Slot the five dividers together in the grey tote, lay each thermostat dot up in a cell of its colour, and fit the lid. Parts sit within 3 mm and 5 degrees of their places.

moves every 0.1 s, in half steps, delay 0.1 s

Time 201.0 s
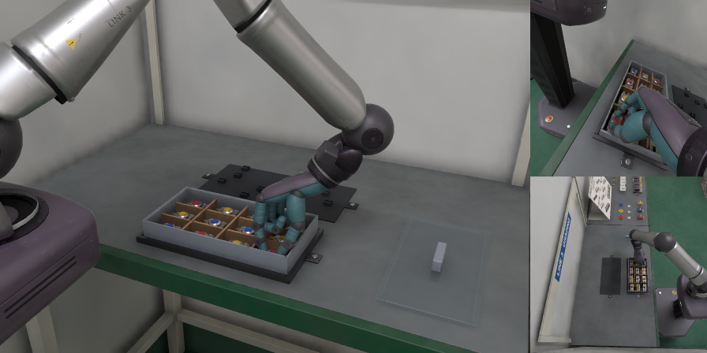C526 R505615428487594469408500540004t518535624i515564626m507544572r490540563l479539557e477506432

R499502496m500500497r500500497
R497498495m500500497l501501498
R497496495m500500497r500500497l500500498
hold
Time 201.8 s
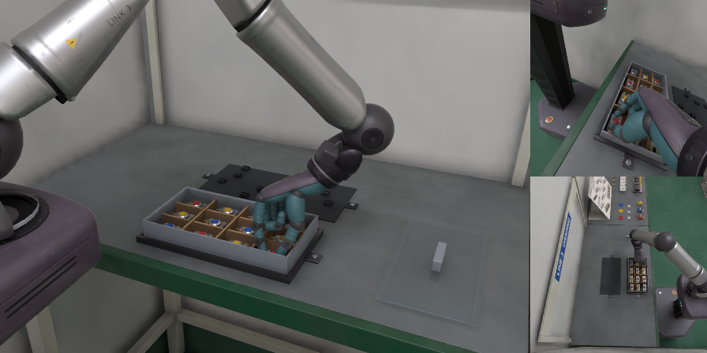C526 R505615428486594469408500540005t517534624i516564626m507544565r490541558l479540552e477506432

R497498501499502497500m500501500l500501500
R494498506496506492500i501491497m500500501r500501500
R491498508497506491500
R492500506
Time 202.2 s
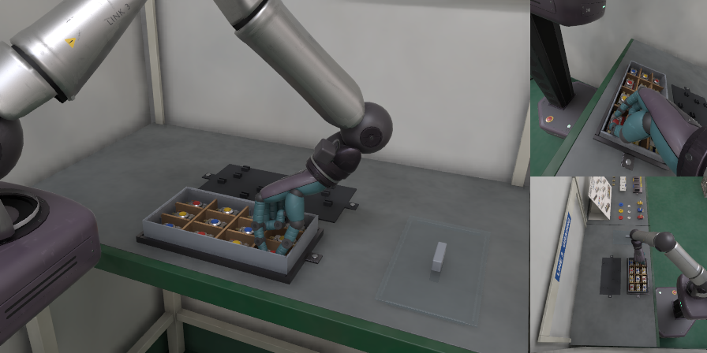C526 R505615428488594468409502542006t517533624i516563626m507545565r490542557l478541552e476505432

R495502503499502496500t499505499i501493498m500500501r500500501l501499501
R498506499t498500499i500499499m500499504r500498503l501498503
R498506499t498494500i499505500r500498507l501497504
Rt498491500i499508500m500498505r500500505l500499505
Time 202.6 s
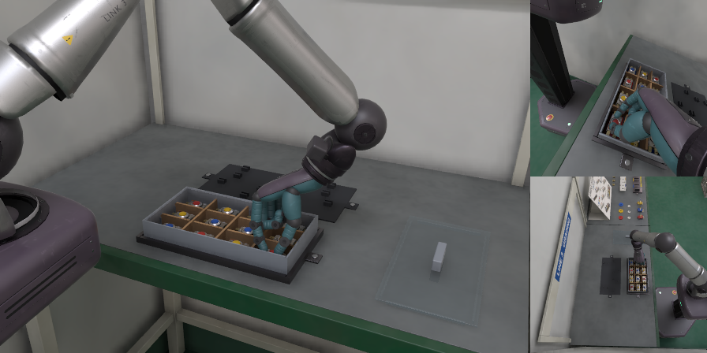C526 R504615429490594467410505543003t517534624i516560625m507544567r490541560l479540554e475504433

Rt498491501i499507501m500498504r500500504l500500504
R498502499i499508501m499499503
Rt499498500m499500502r500500502l500500502
Ri498508501
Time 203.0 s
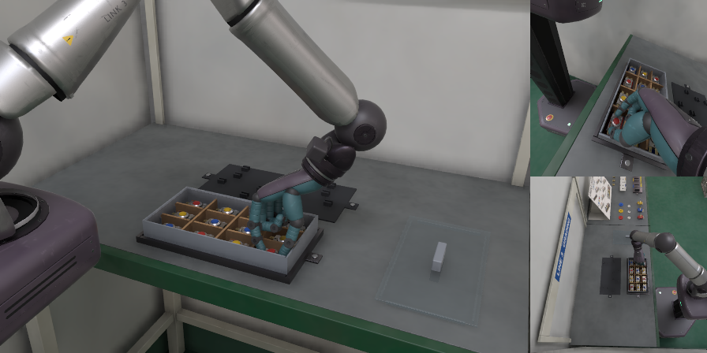C526 R504615429490594467410505543012t515526624i516564625m506542572r491540565l479539559e475504433

Ri498508501m500501501r500500501
Rt499498501i498508502m500501501
Rt499497501i499508502m500501501
R498502499i499509502m500501501
R498494499i499509501
R496486499t499500500i499503501
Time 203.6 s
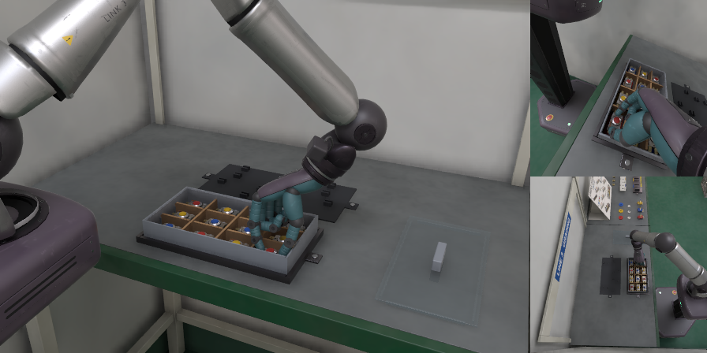C526 R504615429490594467410505543013t515526624i515566625m506543574r491541566l479539560e475504433

R496484499503498505500
R494488498503496509500t500504499i500495499
R496498499503496509500t500502500i500497499
R498506499
